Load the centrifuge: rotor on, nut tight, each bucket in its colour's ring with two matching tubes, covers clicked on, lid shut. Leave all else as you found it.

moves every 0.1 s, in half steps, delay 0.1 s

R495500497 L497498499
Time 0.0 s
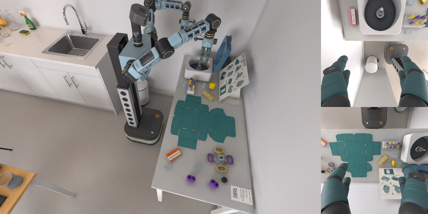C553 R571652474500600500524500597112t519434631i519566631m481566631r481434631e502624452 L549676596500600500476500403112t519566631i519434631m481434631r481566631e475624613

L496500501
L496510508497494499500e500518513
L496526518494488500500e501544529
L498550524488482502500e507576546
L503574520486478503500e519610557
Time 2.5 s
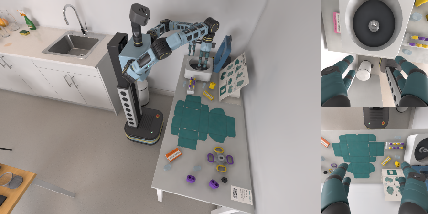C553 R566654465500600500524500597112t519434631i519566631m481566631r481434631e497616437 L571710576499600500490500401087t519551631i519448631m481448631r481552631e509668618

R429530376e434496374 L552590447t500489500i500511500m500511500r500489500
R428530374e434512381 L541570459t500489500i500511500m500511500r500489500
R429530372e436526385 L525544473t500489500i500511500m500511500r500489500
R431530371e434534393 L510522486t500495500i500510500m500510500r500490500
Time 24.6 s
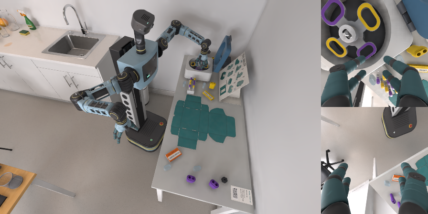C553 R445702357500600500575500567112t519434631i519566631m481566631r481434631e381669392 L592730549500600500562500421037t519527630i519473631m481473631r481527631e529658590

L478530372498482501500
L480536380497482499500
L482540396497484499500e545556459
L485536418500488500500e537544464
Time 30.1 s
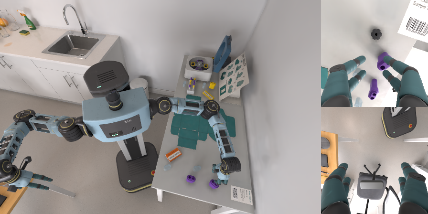C553 R343702288500600500600500497112t519434631i519566631m481566631r481434631e321669358 L584745307499600501504501400037t519527630i519473631m481473631r481527631e567677380

L551548500
L527532499
hold
hold
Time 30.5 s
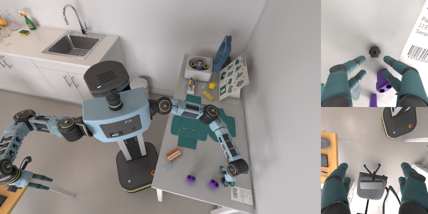C553 R343702288500600500600500497112t519434631i519566631m481566631r481434631e321669358 L595754306500600501503501400037t519527630i519473631m481473631r481527631e566681375

Lt500501501
hold
Lt499501501
L504508501t500496500i500504500m500504500r500496500
L513524502499502503500
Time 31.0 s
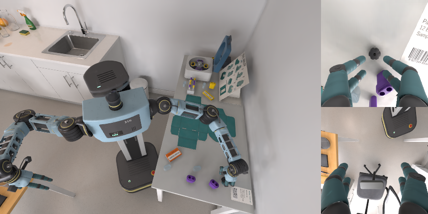C553 R343702288500600500600500497112t519434631i519566631m481566631r481434631e321669358 L595754306501600500503500400037t519526631i519473631m481473631r481527631e566682375

L517540501t500497500m500504500
L519550500t500497499i500505499m500505499r500495499
L515552499500500500500t500492497i500514496m500514496r500486496
L507552496t500504501i500500501m500501501r500500501
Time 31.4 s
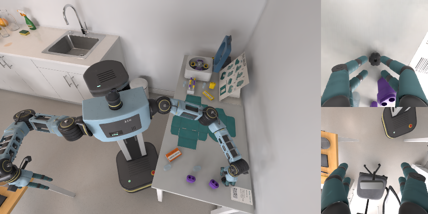C553 R343702289500600499600500497112t519434631i519566631m481566631r481434631e321669358 L598759307500600499503499400024t519519630i519478630m481478630r481522630e565684373

L502546493i500497501
Lt500509502m500494502r500506502
Lt500505501
hold
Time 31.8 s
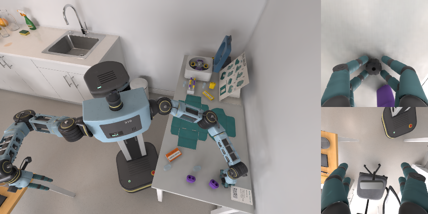C553 R343702288500600500600500497112t519434631i519566631m481566631r481434631e321669358 L599766306499600500503500400028t519523631i519478631m481479631r481522631e564687370

hold
Lt500499500
Lt500493500i500505500m500506500r500494500
L498500501t500487499i500511500m500512500r500488500
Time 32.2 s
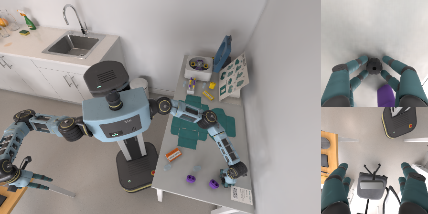C553 R343702288500600500600500497112t519434631i519566631m481566631r481434631e321669358 L599766306500600500502500400030t519524631i519478631m481478631r481522631e564687370

Lt500488499i500511500m500511500r500489500
Lt500496498i500505498m500506498r500494498
Lt500494497i500510496m500510495r500490495
Lt500490496i500516493m500517492r500484492
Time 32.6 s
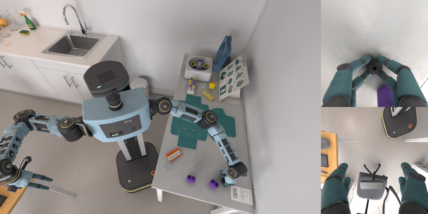C553 R343702288500600500600500497112t519434631i519566631m481566631r481434631e321669358 L599766306500600500502500400014t519515631i519485631m481486631r481514631e564687370

L500496500t500490496i500516493r500484493
L499480503500498500500m500515493
L496462506500496500500m500514494
L490450514500484500500
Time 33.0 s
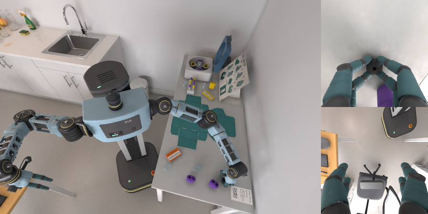C553 R343702288500600500600500497112t519434631i519566631m481566631r481434631e321669358 L599765306500600500503500400010t519513630i519486630m481488630r481513630e564687370

L484446522500472500500
L476446529500462500500
L472448535500458500500
L469448540500456500500
